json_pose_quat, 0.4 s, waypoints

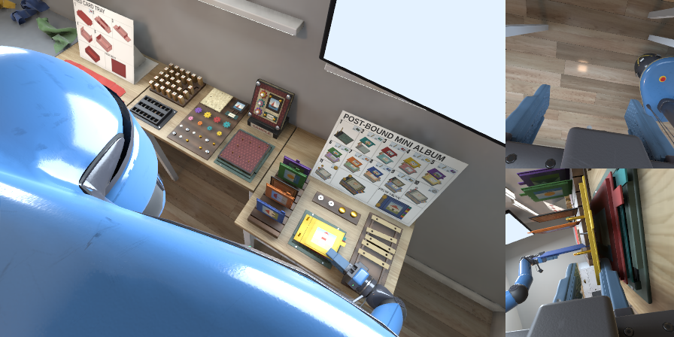R 345 -117 54, 26 95 -18, 0 -18 -98, 26. L 258 698 200, 0 0 -100, 0 -100 0, 94. Base. Camera 85 35 938, 40 25 -88, 54 -84 0
{"right": {"position": [0.345, -0.117, 0.054], "rotation": [0.633, -0.763, 0.084, -0.100], "gripper": 0.026}, "left": {"position": [0.258, 0.698, 0.200], "rotation": [0.000, 1.000, 0.000, 0.000], "gripper": 0.094}, "base": [0.000, 0.000, 0.000]}

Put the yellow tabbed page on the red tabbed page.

{"right": {"position": [0.339, -0.158, 0.063], "rotation": [0.623, -0.769, 0.100, -0.099]}}
